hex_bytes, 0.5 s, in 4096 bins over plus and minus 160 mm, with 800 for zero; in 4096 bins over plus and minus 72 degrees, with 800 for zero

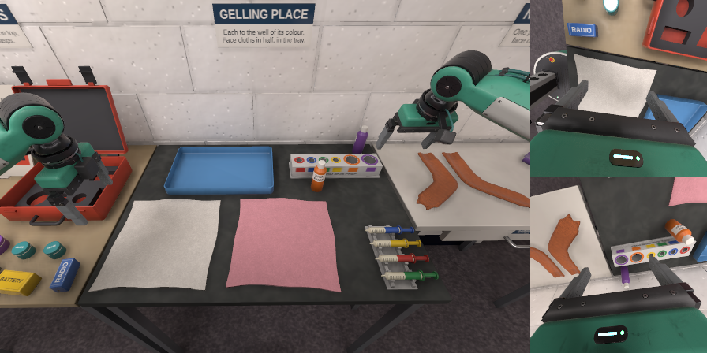R 360 376 508, 1 95 30, -100 1 -1, 110. L -393 422 359, 0 100 0, -1 0 100, 110. Base. Head 0 44. Camera 1388, 0 70 72, 100 0 0

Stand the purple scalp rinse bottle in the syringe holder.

5FF7FC9498007FC800383800800800800800800000800800800800800
